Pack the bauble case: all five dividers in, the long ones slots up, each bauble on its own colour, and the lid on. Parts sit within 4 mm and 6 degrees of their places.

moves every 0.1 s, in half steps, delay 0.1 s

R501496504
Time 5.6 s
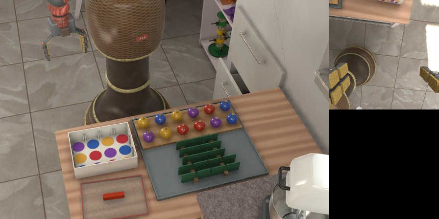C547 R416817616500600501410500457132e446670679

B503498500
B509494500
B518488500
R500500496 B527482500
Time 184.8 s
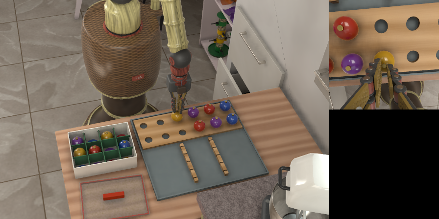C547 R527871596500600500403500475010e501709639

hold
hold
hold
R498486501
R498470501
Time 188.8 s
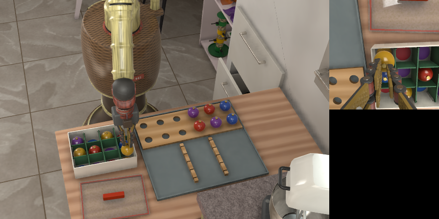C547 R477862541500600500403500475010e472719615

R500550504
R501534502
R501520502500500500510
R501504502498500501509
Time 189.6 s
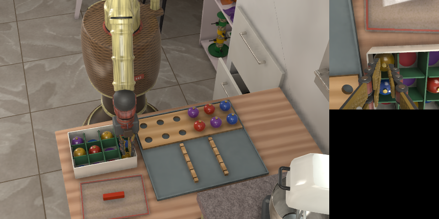C547 R477872541500600500403500475019e472725611

hold
hold
R501484502
R503470503
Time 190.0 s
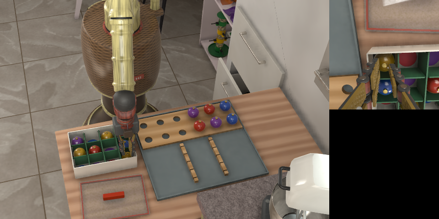C547 R477872541500600501403500475019e472725611

R517448511
R535438523
R561448537
R583470550
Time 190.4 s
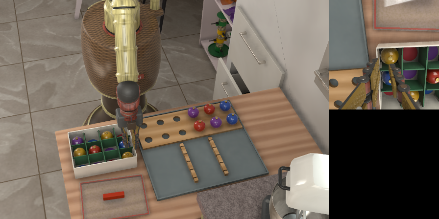C547 R482862544500600500403500476019e474718616

R593488554
R596494555
R595498558
R595496558
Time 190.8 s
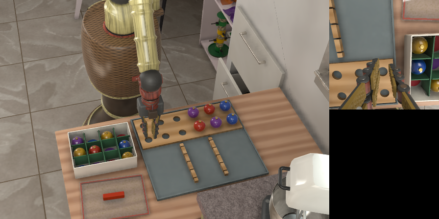C547 R504860556499600500403499475019e486713625

R594496556
R594496556
R592498557
R592498555
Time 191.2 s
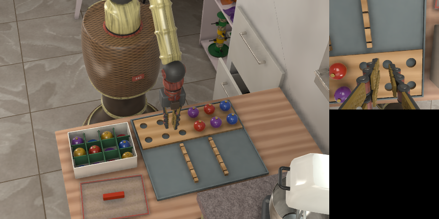C547 R522860566499600500403499475019e494711629

R593498554
R592500555
R583506550
R570512542
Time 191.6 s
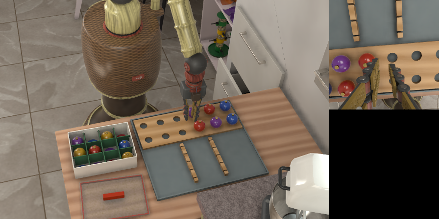C547 R542860578499600500403499475019e504711635

R545518528
R522518513
R506512504
hold
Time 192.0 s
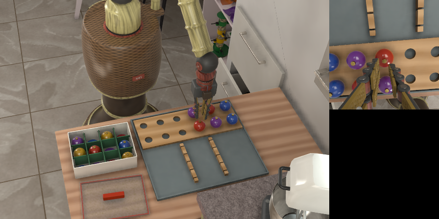C547 R550865583499600500403499475019e511714637

hold
hold
hold
hold
R495498498
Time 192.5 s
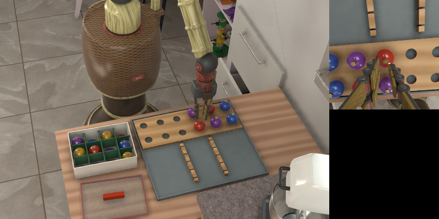C547 R551865583500600500403500475019e511714636

hold
Re506498489
R496496501
hold
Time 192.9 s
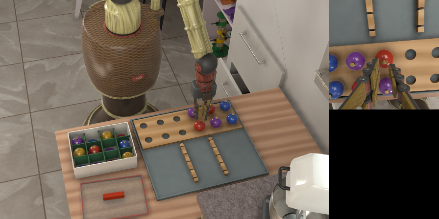C547 R550865582500600500403500475019e511714636

hold
R498502501
R496510501
R497518503
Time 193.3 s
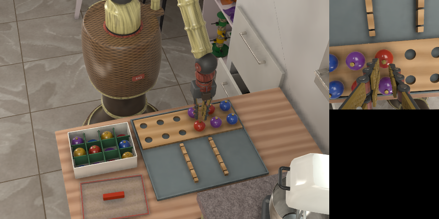C547 R550866582500600500403500475019e511714635

R496520501
R498518501
R498514501
hold
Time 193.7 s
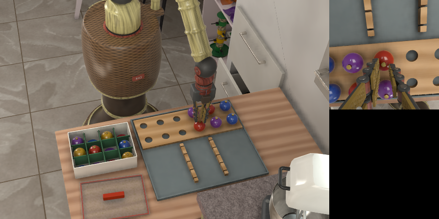C547 R550870582500600500403500475019e513717633

hold
R496496501500500500489
hold
R498498501
hold
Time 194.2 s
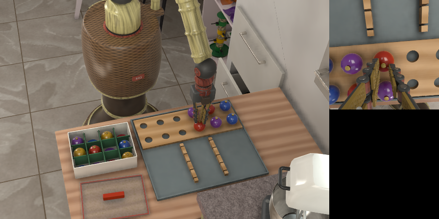C547 R550871583500600500403500475019e513717633

hold
hold
hold
hold
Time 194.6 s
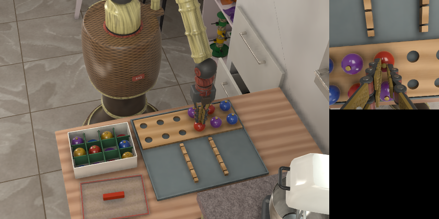C547 R550871583500600500403500475010e513717633

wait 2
R496486501
R496470501
R496442500
R489422498
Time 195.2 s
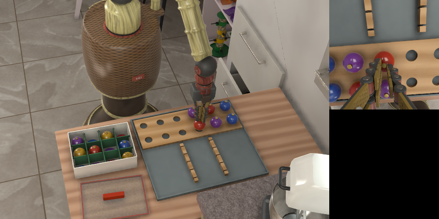C547 R550865583500600500403500475010e511714636

R468414484
R444422472
R420450460
R408476454
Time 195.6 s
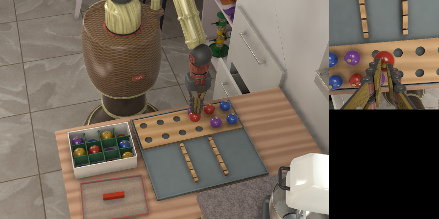C547 R539850577500600500403500475010e501706640

R402492450
R402496450
R400498452
R400498452
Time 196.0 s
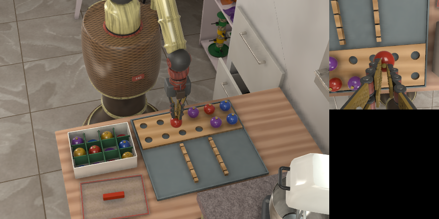C547 R522850568501600501403501475010e494705636

R402498450
R402498450
R402496450
R402496452
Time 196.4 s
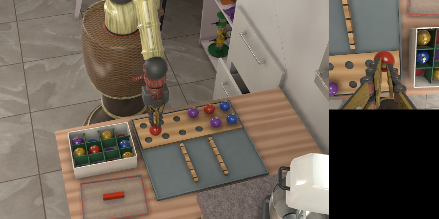C547 R499850556501600501403501475010e481707629

R402496452
R402498452
R402498452
R405500453
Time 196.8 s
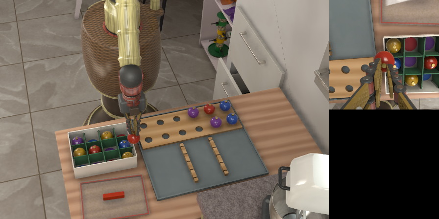C547 R481850547501600501403501475010e474710625

R413508456
R426516464
R455522478
R481520490
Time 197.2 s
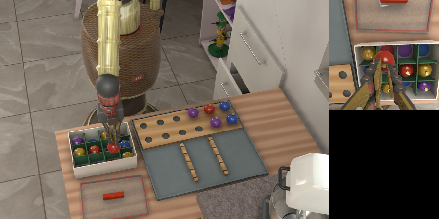C547 R463853537501600501403501476010e464716617

R496512500
hold
hold
hold
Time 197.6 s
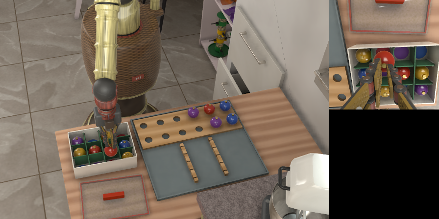C547 R462855537500600501403500475010e464717616

hold
R503496503
R506496504
hold
hold
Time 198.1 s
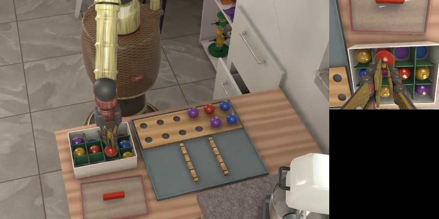C547 R462855537500600501403500475010e464717617

hold
R501506502
R501518502
R501538504
